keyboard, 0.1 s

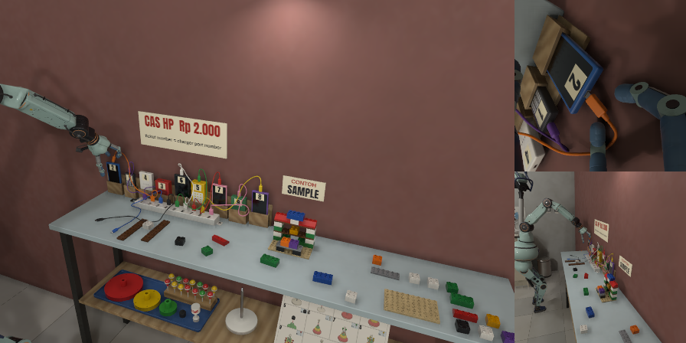R -655 642 1606, 22 76 62, 26 -65 71, 84, tips 0 -93 142, 27 10 146, -26 11 144. Base. Camera 829, 1 39 92, 100 -4 0

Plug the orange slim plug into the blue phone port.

> d1 k1 z13
